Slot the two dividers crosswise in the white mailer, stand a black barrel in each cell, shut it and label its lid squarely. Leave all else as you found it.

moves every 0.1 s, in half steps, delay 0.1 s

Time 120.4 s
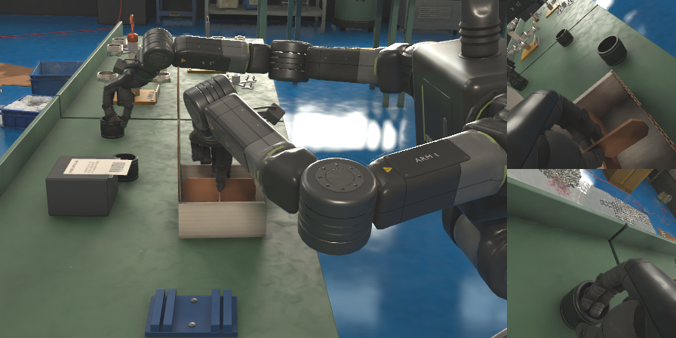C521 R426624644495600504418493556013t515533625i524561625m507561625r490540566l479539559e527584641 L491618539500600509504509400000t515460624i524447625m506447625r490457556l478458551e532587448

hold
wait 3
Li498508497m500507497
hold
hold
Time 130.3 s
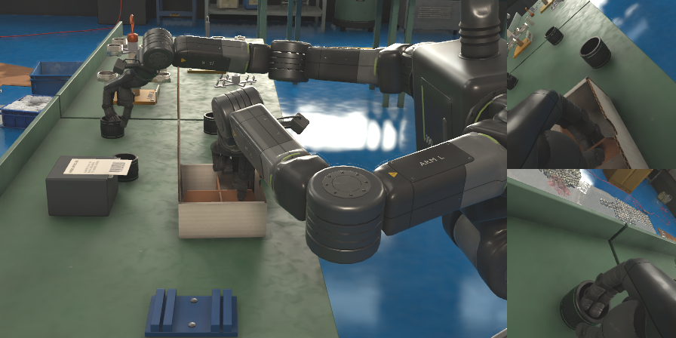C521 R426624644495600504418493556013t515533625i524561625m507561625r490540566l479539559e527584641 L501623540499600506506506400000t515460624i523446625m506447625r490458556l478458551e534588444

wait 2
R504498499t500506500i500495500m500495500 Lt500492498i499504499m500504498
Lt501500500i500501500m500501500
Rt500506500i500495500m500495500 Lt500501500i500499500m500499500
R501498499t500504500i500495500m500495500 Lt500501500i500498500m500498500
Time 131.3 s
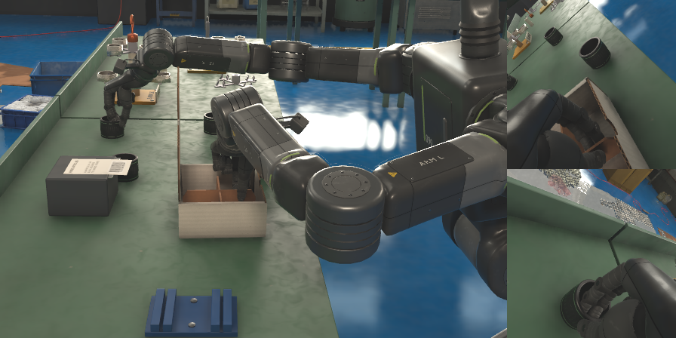C521 R426624644495600504418493556003t515538624i524556625m507556625r490540565l479539559e527584641 L501623540499600506506506400004t515463625i523443625m507444626r490458556l478458551e534588444

R535444484494492500500i499491497m500492496r500500497 L503436503500498500500r500502508l501502506
R565442474492488497500t502516494r500500497l501501498 L506422511501492499500l501501503e490454513
R586444464489484494500r500500497l501501498 L514444534503480497500l500500502
R596450457486482492500r500500497l500500498 L520478556503468497500r500500502l500500502
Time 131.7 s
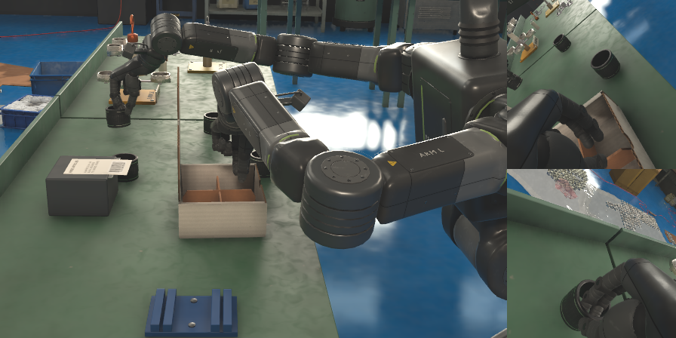C521 R432615641496600500415496552001t515540624i524556626m507556625r490540562l479540556e532581647 L501611541500600507509507401013t515467625i523439626m507439626r490460563l479461556e533581445

R597458450486484492500l500500498 L523502568504462496500r500500502
R595462447486488492500r500501497l500500498 L520504568506462494500
R595466442484492490500 L521504564507460493500l500500502
R593468435484494490500l500501498 L521502561508460494500
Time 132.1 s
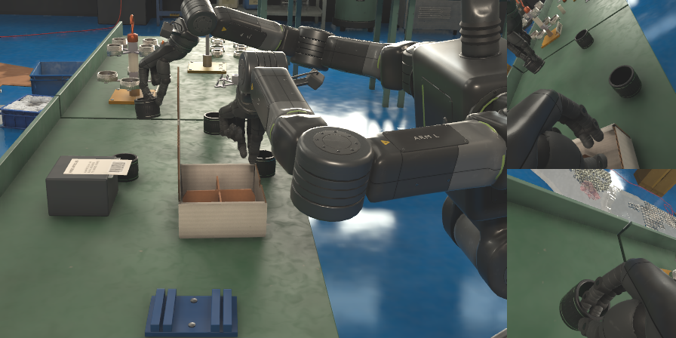C521 R452606631501600490410505543001t515540624i524556626m507556625r491540558l479540553e543580658 L505609555501600509533508406013t515467625i523439626m507439626r490460566l478461558e530577452

R590472429487498490500 L521504561508462494500l501500501
R587476423489504492500r499501499 L521504561508462491500e483492554
R580480416491508492500 L520504556508460491500
R576482409493510493500 L520504554510460493500
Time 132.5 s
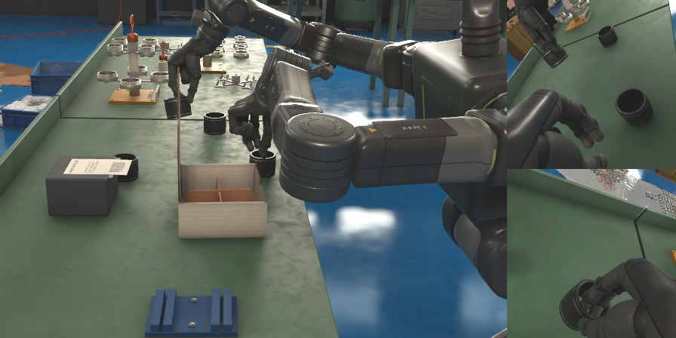C521 R471601617507598481410514541001t515540624i524556626m507556625r490541557l479541551e548578662 L509610568503599515558511419013t515467625i523439626m507439626r490460566l479461559e526575462

R566488402497514494500r500502499l500501499 L520506548510462493500
R558492397500518497500e453482462 L519506544510462490500
R546496388504520499500e440460447 L519506541510462490500
R538500385508522500500e433442431 L519508538510460493500
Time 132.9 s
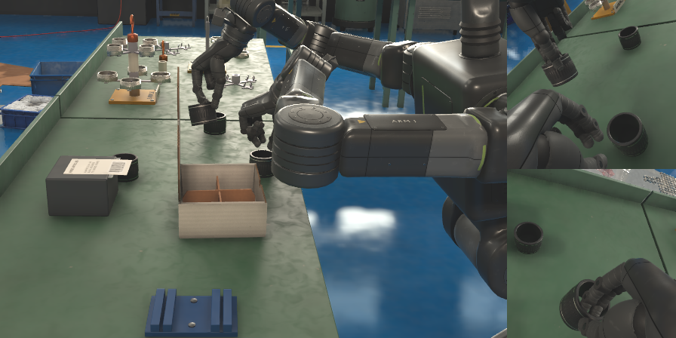C521 R485599598507597478415518550001t515540624i524556626m507556625r490543556l478542551e542577657 L513612579503597522579511440013t515467625i523439626m507439626r490460566l479461559e524576474

R525506384514524503500e426432410 L517510534510462493500e499486555
R514508381518526507500e427424386 L514508528508462491500e500478551
R501510380523528508500e433418363 L514510523508462491500e502490549
R491512384524528510500e447418349 L514510517507466493500
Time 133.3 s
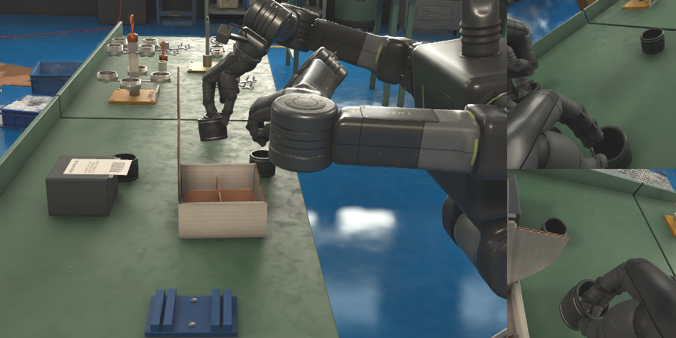C521 R490600574502599487424510565001t515540624i524556626m507556625r490543556l478542550e527563639 L516614587502595530593509465013t515467625i523439626m507439626r490460566l479461559e523575486

R484512394526524511500e467424343 L511508511506474494500
R483512404526522511500e485436344 L509504508504482496500
R486508427518516510500e500454378 L504500504503490500500
R493508451513512507500e504476414 L503502500
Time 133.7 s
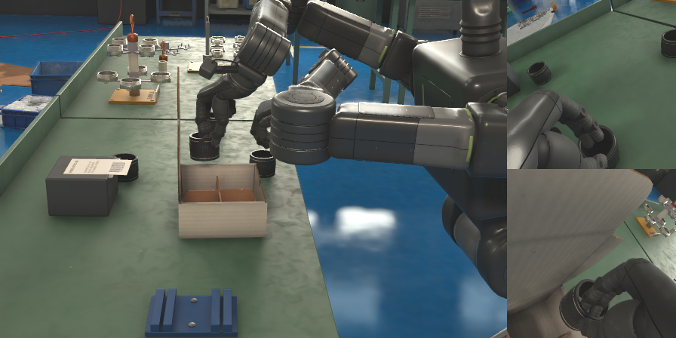C521 R486603552494600506438491578001t515540624i524556625m507556625r490543556l478542550e519546605 L517616591500594534599506484013t515467625i523439626m507439626r490460566l479461559e524575493

R497500475e504488456
Re503494486
hold
hold
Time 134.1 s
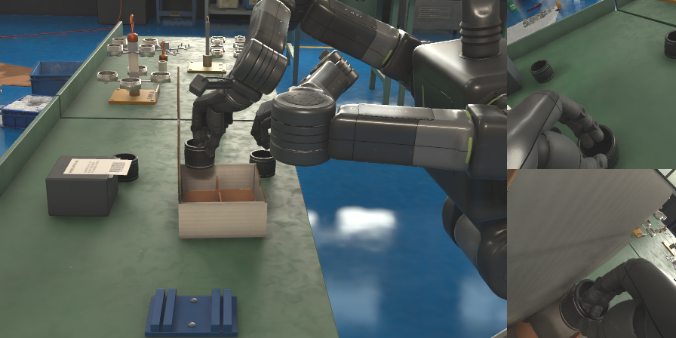C521 R485604546491599512443485581001t515540624i524556625m507556625r490543556l478542550e520543594 L517616591499594534599506486013t515467625i523439626m507439626r490460566l479461559e524576494

R501498499
Rt503516494i498491496 Le501526501
R501498499 Le503554503
Le506566506
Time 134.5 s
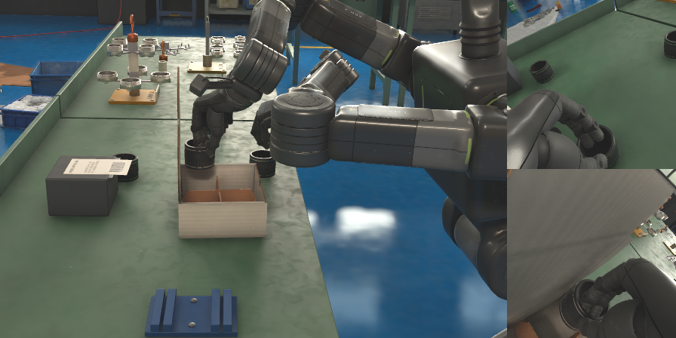C521 R485604546491599512443485581001t515540624i524555625m507556625r490543556l478542550e520543594 L518616591499594534599506486013t515467625i523439626m507439626r490460566l479461559e524578494

Le509566508
Le509552508
hold
hold
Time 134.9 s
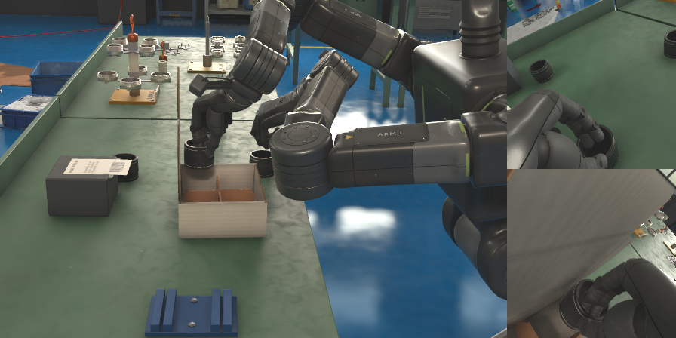C521 R485605546491599512443485581001t515540624i524555625m507556625r490543556l478542550e520543594 L518616591499594534599506486013t515467625i523439626m507439626r490460566l479461559e525591495

hold
R504514499499500499500e503494497 L503508500
R504534499496500499500e501496493 L503520500e499498493
R504550499e496512493 L501526499e496486490
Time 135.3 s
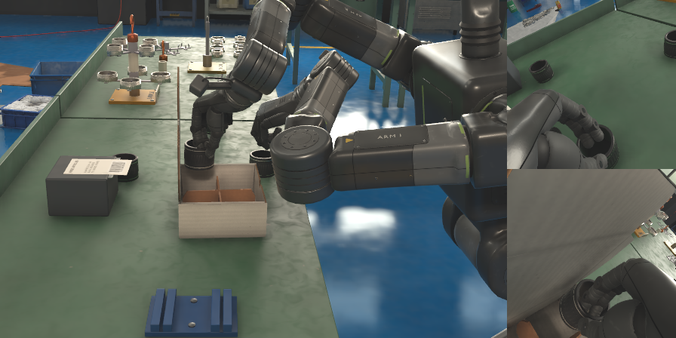C521 R485606546492599511443486581001t515540624i524555625m507556625r490543556l478542550e520542594 L518617591499594534599506486013t515467625i523439626m507439626r490460566l479461559e526592496

R503560497e489526492 L501526499e496478490
R503558497 L501524499e497482492
R501546499 L501518499e497488494
R503534500 Le499494496
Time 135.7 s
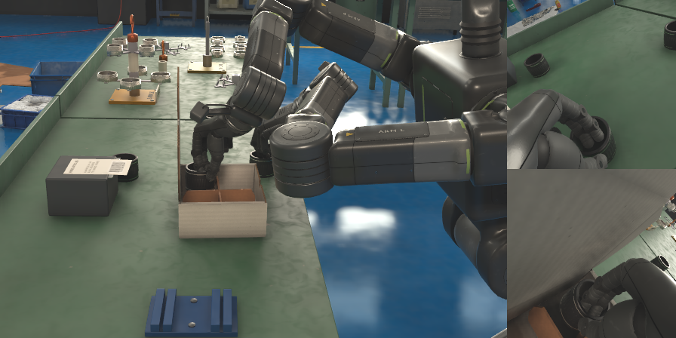C521 R485618545492599510442487581001t515540624i524555625m507556625r490543556l478542550e519546592 L517623591499594534599506486013t515467625i523439626m507439626r490460566l479461559e525588494

R503522500 L503500500
R503510500 L503498500
hold
R501498499
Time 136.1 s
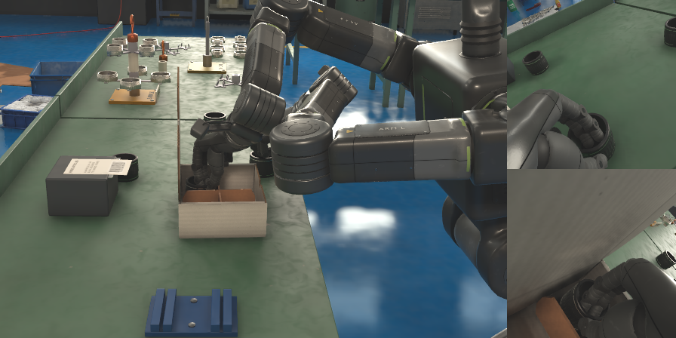C521 R485623546492599510442487581001t515540624i524555625m507556625r490543556l478542550e518549591 L518624591499594534599506486013t515467625i523439626m507439626r490460566l479461559e525587494

hold
Rt502512496i498493498m499494497 Lt500496500i500503500m500504500
Rt501504499i499498499m499498499 Lt500494500i500505500m500506500
R501496499t500499500i500501500m500501500 Li500505500m500506500
Rt500499500 Lt500494500i500506500m500506500
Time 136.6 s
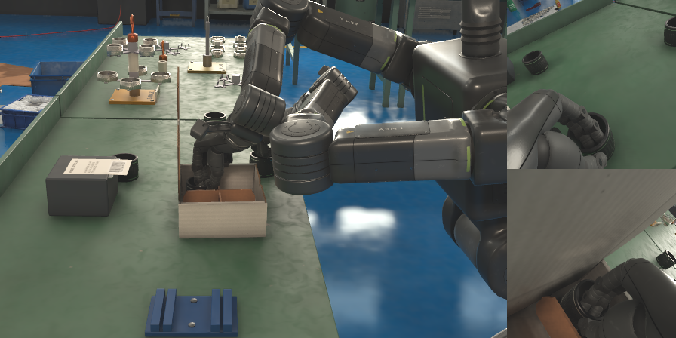C521 R485624546492599510442487581002t515539624i524556625m507556625r490543556l478542550e518549591 L518624591499594534599506486007t515464625i523441626m507442626r490460566l479461559e525588494

Rt500498500i500502500m501502500 Lt500497499i500502499m500502499
Rt500498500i500502500m500502500 Lt501491497i499504498m499504498r500499498l500500499
Rt500497500i500504500m500504500 Lt501486494i499506497m499506496r500500497l500500497
Rt500497500i500502500m500502500r500499502l500499501 Lt502483494i499507497m499507496
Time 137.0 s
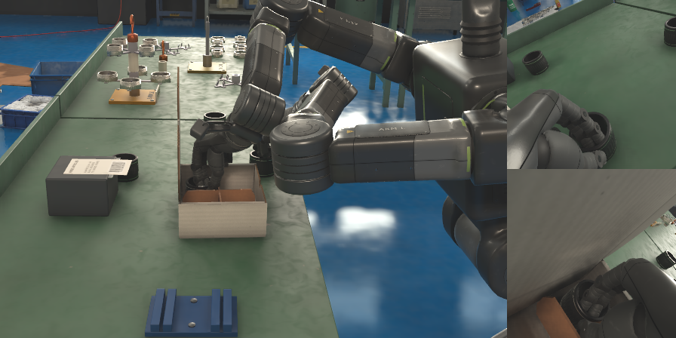C521 R485623546492599510442487581007t515537624i524558625m508558625r490543556l478542550e518549591 L518624591499594534599506486003t515462625i524444626m507445626r490460566l479461559e525588494

Rt500497500m499501500r500498504l500499503 Lt502484494i499508497m499508496r500500497
Rm499500500r500496505l501498506 Lr500500497l501499498
Rr500498506l500499504 Lt502484494l501499498
Rl500500503 Li498508497r500500497l501499498
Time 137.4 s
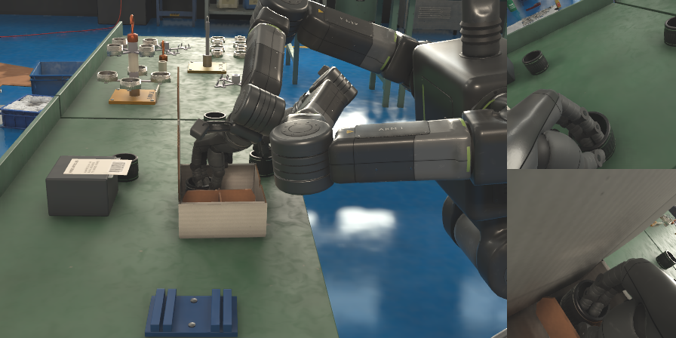C521 R485623546492599510442487581012t515534624i524560625m507561625r490541559l478541554e518549591 L518624591499594534599506486001t515461624i524444625m506445625r490460562l479460556e525588494

Rr500501503l500500502 Lt502483494m500509496l500500498
Rr500500502 Lr500499497l500500498
R501496499 Li499509497l500500498
R501482499r500500501l501500501 Lr500499498l500499498
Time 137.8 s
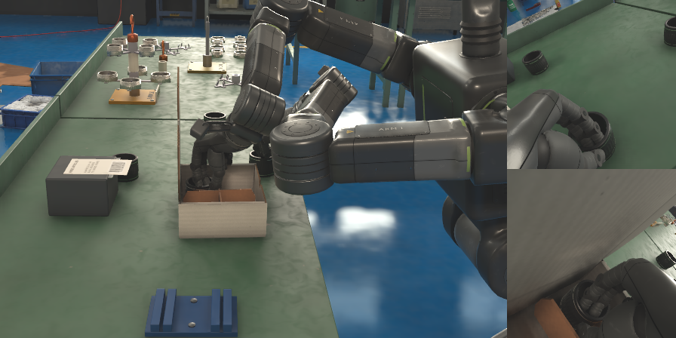C521 R485623546492599510442487581012t515533624i524560625m506561625r490540564l478540557e518549591 L518624591499594534599506486001t515461624i523444625m507445626r490460559l479460553e525588494

R503464500r500500501 Lr500499498
R504442501l500500501
R503428508500496500500r500500501l500499501
R504438538497484500500 Lr500498499
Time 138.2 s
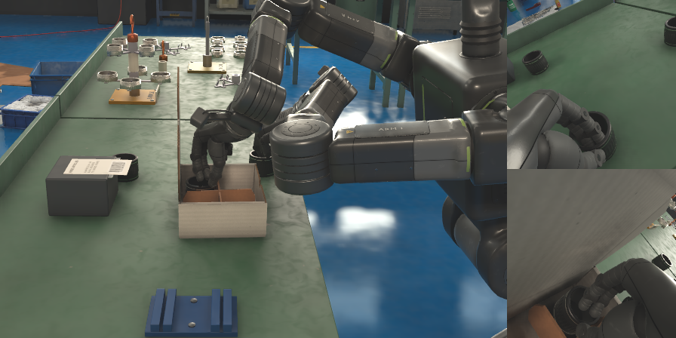C521 R485617546492599510442487581012t515533624i524560625m506561625r490540565l479540558e519546592 L518624591499594534599506486001t515461624i524445625m507445626r490459557l478459551e525588494

R506458571494474500500e529456602 L501500499
R502476589490468501500l500500501
R498482591490464501500
R489484582492464503500
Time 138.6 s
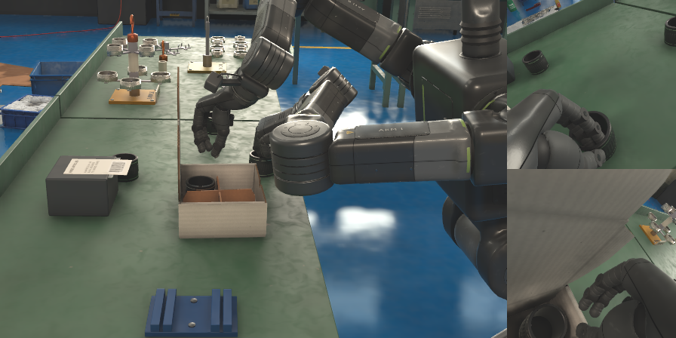C521 R486607558490599504430490571012t515533624i524560625m506561625r490540566l479539559e525538611 L518625591499594535599506486001t515461624i524445625m507445626r490457556l478459551e525588494

R479482572492466503500 L501494499
R463482562490466501500 L500480497
R452482554489466503500 L496462496500502497500e496460496
R444484543489466503500 L477442489494506492500e493414484
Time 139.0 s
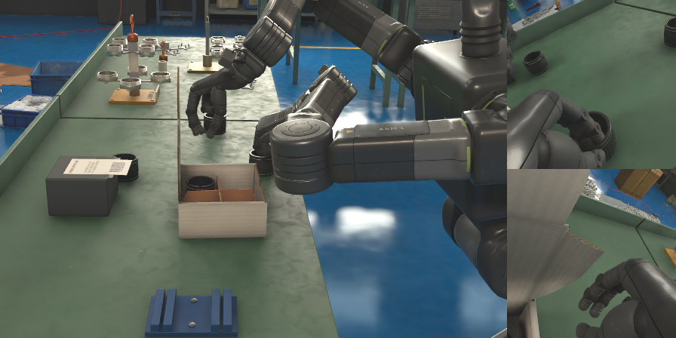C521 R481604574489599494414494551012t515533624i524560625m506561625r490540566l478539560e534541636 L517623591499594534599506486001t515461624i524445625m507445626r490457556l478459551e525587494

R435488534489464503500 L453428482490510484500t503482493m498509495e496384476
R427498523487464504500 L432424478487508479500e504382479
R424508514486466503500 L422426479487502476500e511406494
R424520509486466503500 L431436482489488477500e511442514
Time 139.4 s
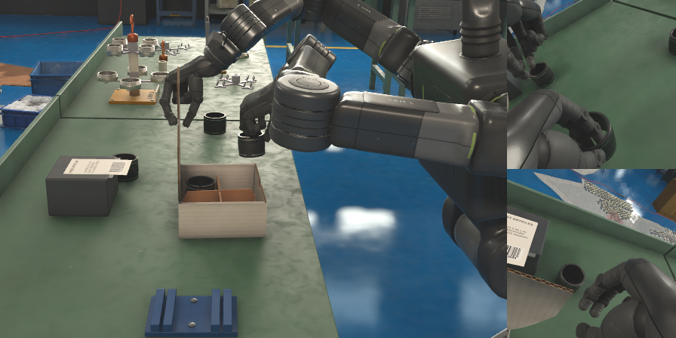C521 R467602581490598483404495528012t515533624i524560625m506561625r490540566l478539560e540548648 L509611588510595528598495481001t515461624i524445625m506445626r490457556l478459551e524567490

R429532503484468504500 L450454487491476483500e510466527
R436546502484468504500 L467472487493466490500e509478528
R448548499487472504500 L480480486494462497500
R463542497490478504500 L490490482496462501500
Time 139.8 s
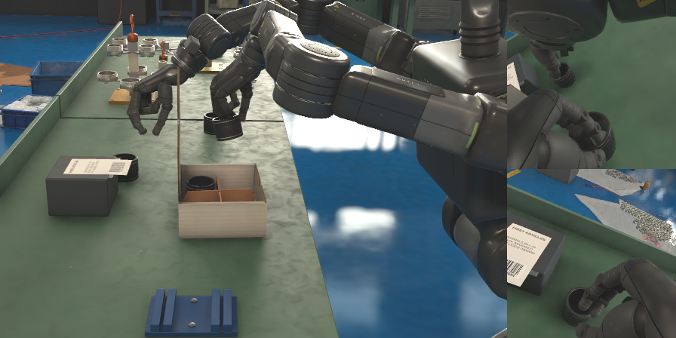C521 R452609583494596471400495504012t515533624i524560625m506561625r490540566l478539560e537556649 L497600585519595524598481496001t515461624i524445625m506445626r490457556l478459551e526557494

R479530496493486501500 L493496476497462506500
R490514496496492501500 L494498472496462507500
L496498467496464507500
R503498497 L497500463497464508500
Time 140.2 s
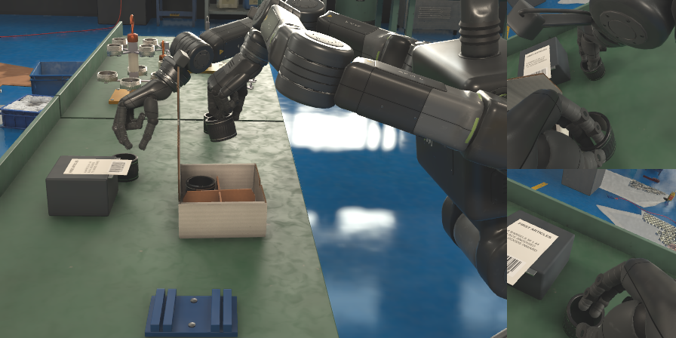C521 R446616582497594465400494492012t515533624i524560625m506561625r490540566l478539560e534562648 L494599581510596525596484524001t515461624i524445625m506445626r490457556l478459551e528554496

L496502459496464510500
L494504452496464510500
L496504448496464510500e503488489
L496506442496464513500e501490487
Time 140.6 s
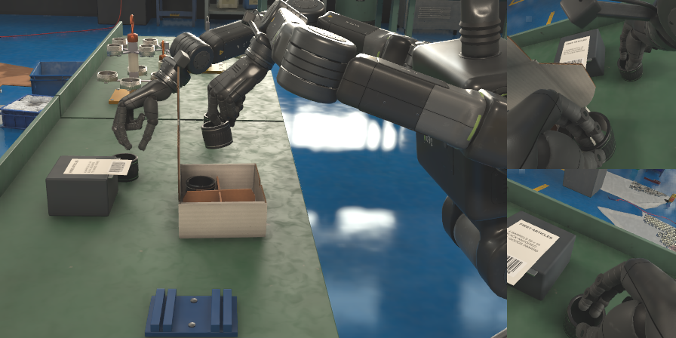C521 R446616582497594465401493492012t515533624i524560625m506561625r490540566l478539560e534563648 L492600572497597524587491549001t515461624i524445625m506445625r490457556l478459551e528552495

L494506438496464513500e500494486
L493506431494464511500e500494480
L491504424493466513500
L491506418493466516500
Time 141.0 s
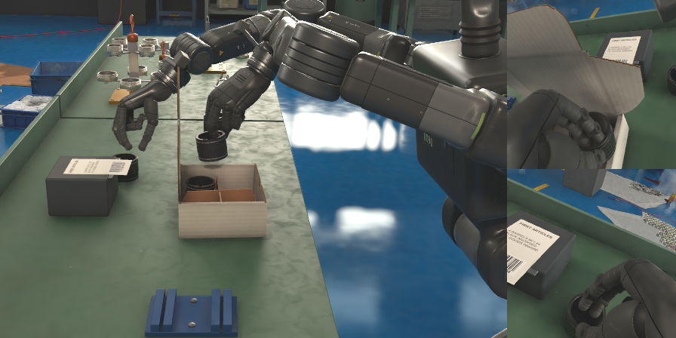C521 R446616582497594465400494492012t515533624i524560625m506561625r490540566l478539560e534563648 L490602559482597518571500571001t515461624i524445625m506445625r490457556l478459551e528550490

L490508414493466516500
L490508414493466513500e506482472
L490506419494470511500e511472477
L494502441496478510500
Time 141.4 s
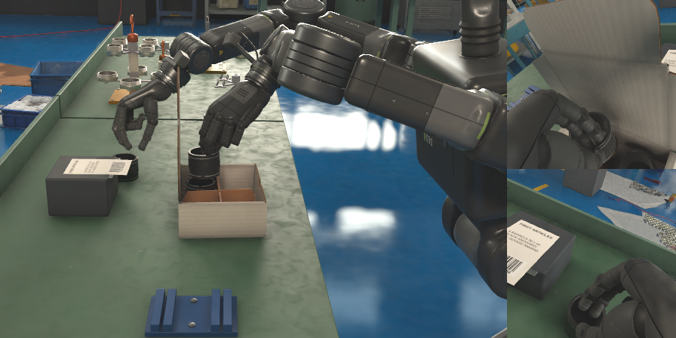C521 R446616582497594465400494492012t515533624i524560625m506561625r490540566l478539560e534562648 L487604541469595507551510586001t515461624i524445625m506445625r490457556l478459551e528549483

L496504459496484507500
L497498480
L500498492
Li497509496
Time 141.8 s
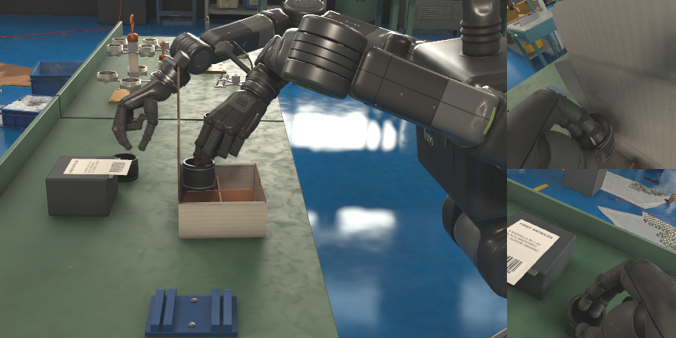C521 R446616582497594465400494492012t515533624i524560625m506561625r490540566l478539560e534562648 L485605532463593501539515591001t515461624i524445625m506445625r490457556l478459551e529547480

hold
hold
hold
hold
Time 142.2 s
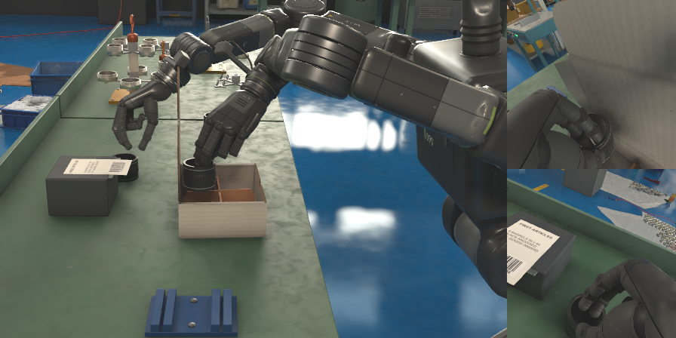C521 R446616582497594465400494492012t515533624i524560625m506561625r490540566l478539560e534562648 L485605531463593501539515591001t515461624i523444625m506446625r490457556l478459551e529547480

R503498497
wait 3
R503508497 L503502497504498504500
R503518494501500499500 L504510496507498507500
R503526494 L504528496506500506500
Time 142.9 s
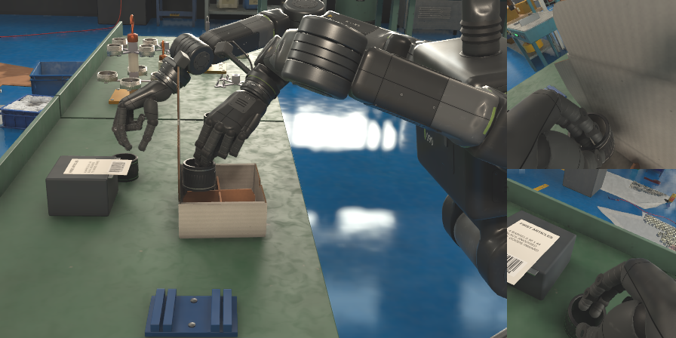C521 R446617582497594465401493492012t515533624i524560625m506561625r490540566l478539560e534563648 L485605531462593502539514591001t515461624i523444625m506446625r490457556l478459551e529547480

R501526496 L503544497504500504500
R503524500 L501554499
R503516500 L501554499e490530507
R503508500e497500497 L503546497e493522507
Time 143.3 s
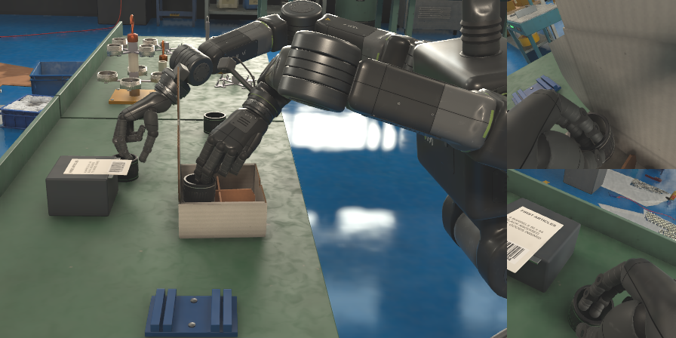C521 R446623582497594466400494492012t515533624i524560625m506561625r490540566l478539560e533565647 L485614531459591505538512592001t515461624i523444625m506446625r490457556l478459551e527552479

L503536497e494518506
R501492496 L503524497
L504520499
L503508500t502483493i499509497m500508496
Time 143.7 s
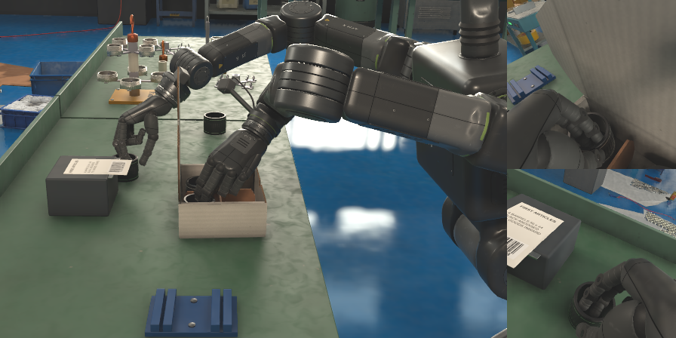C521 R446624582497594466400494492012t515533624i524560625m506561625r490540566l478539560e533565647 L485623531459591504538512592001t515461624i523444625m506446625r490457556l478459551e526556480

hold
hold
Rt500503500i500497500m500498500 Lt501487495i499507497m500506497
R501500499t500505500i500495500m500495500 Lt500495499i500502499m500502499
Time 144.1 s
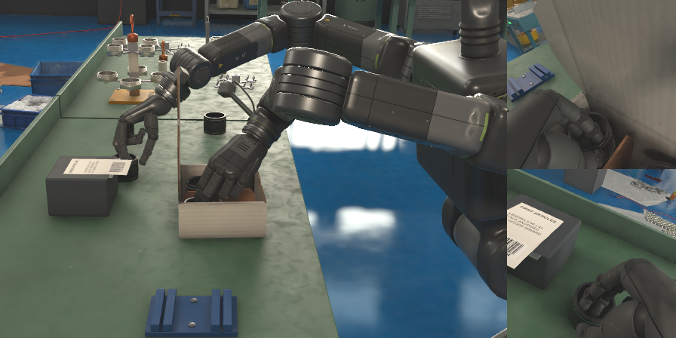C521 R446624582497594466400494492012t515533624i524560625m506561625r490540566l478539560e533565647 L485624531459591504538513592001t515461624i523444625m506446625r490457556l478459551e526557480

Rt500505500i500495500 Lt500501500i500499500m500499500
Ri499494500m500495500 Lt500501500i500498500m499499500
Rt500499500i499500500m500495500 Lt500502500i499498500m499498500
R504496499t500504499i499497499m500499499 L501496499t500502500i500498500m500498500
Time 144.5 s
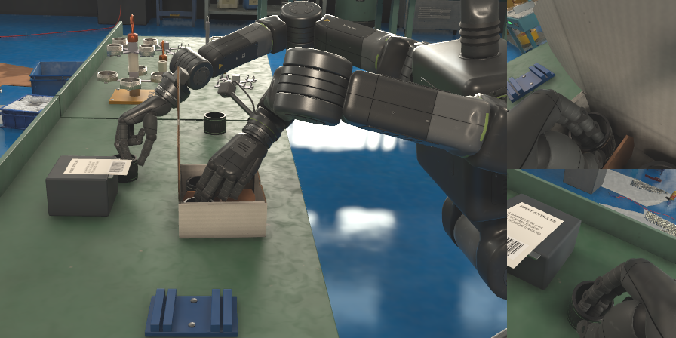C521 R446624582497594466400494492005t515537625i524556626m506556625r490540566l478539560e533565647 L485624531459591504538513592004t515463625i523443626m507444626r490457556l478459551e526557480

R504480499t501511496i499495498m499497498r500500498l501500498 L501480499t500504500i500496500m500496500
R508462500497500500500t502518494i499492497m499496497r500500497 L503460497i500497500m500496500r500501501l500501501
R533446507493492496500t502516494m499494497l501500497 L503436492503500500500i500499500r500501502l500501504
R562442517489484492500i498492497m500493496r500500497 L504422482504502501500r500502506l500501503e515456470
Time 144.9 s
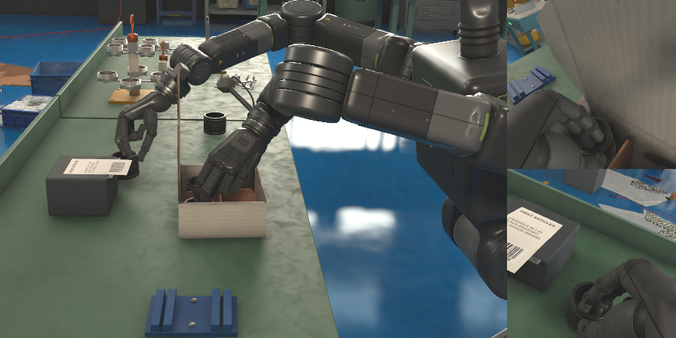C521 R446621582497594465400494492002t515538624i524555626m506556625r490540564l479539558e534564648 L485620531459591504538512592011t515466624i523439625m506440626r490457556l478459551e526555480

R584446518486480492500i498492497m500492496r500500497l501500497 L508438449514510506500r500501504l501501506e524460416
R599454514487478493500t502516494i498491497r500500497 L512462414523518511500i501500500r500501507e533482361
R605458500491476494500m499492496r500500497l500500498 L514484392527520515500l501501504e546502337
R603464484497474497500r500500497l500500498 L512500397527522518500r500501503l500500502e560518346
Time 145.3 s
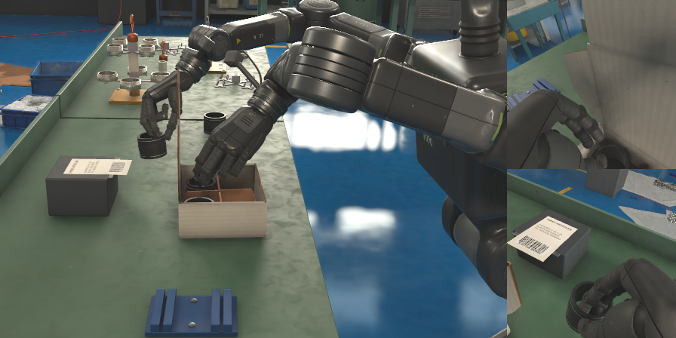C521 R462611585507590457402498480001t515539624i524555626m507555625r490540561l480539555e545564659 L486608522456589516544506590012t515467624i523439625m506439626r490459562l479460557e531548462

R602468468500472503500l500500498 L502514407524522521500r500500502l500500501e567534358
R596476452503472506500 L491528418520520525500e565564378
R585482432506472508500r499501498l500501498 L474538429520514528500e559600395
R572486416507470510500 L463542435518510527500e558616416
